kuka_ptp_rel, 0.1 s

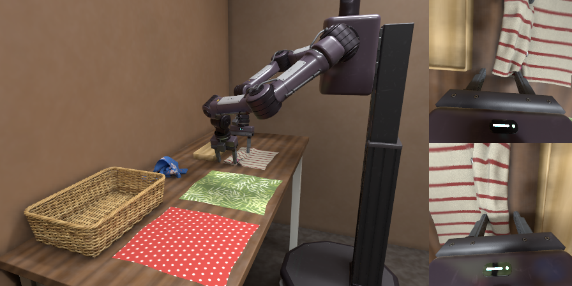R joints 77 18 -111 76 -56 -2 58, 489 -48 16, 0 14 -99, 100 0 0, 58. L joints 48 32 -63 74 -71 -17 26, 503 114 18, 0 -31 -95, -100 0 0, 66. Torso joints 778. Base. Camera 28 1334 489, 38 -88 -29, -92 -39 -3

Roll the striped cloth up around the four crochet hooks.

L: PTP_REL {A1 -0.11, A2 0.24, A3 0.07, A4 0.31, A5 -0.03, A6 0.01, A7 0.06}
